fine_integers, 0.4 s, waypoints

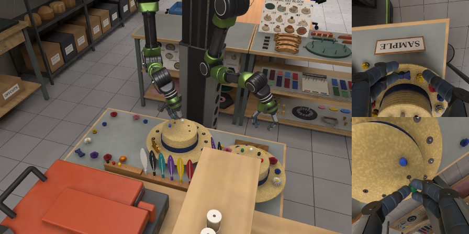R 343 90 175, -25 -8 -96, -34 -93 16, 0, tips 0 -8 145, 12 9 147, -12 9 146. L 191 488 170, 0 0 -100, -3 100 0, 40, tips 0 29 146, 12 -28 146, -12 -28 146. Base. Camera 1324 677 1086, -67 -40 -62, -51 86 -1
34293,8972,17518,29473,-5437,-3613,4,0,-804,14542,1152,944,14657,-1151,875,14609,19090,48844,17041,-485,31392,10,3957,0,2893,14565,1151,-2764,14635,-1151,-2784,14643,0,0,0

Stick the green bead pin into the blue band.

34500,9179,16309,28892,-5394,-4098,0,0,-360,14378,1151,442,14456,-1151,571,14491,19088,48833,17044,-486,31391,7,3948,0,2873,14581,1151,-2802,14642,-1152,-2822,14650,10,-2,1
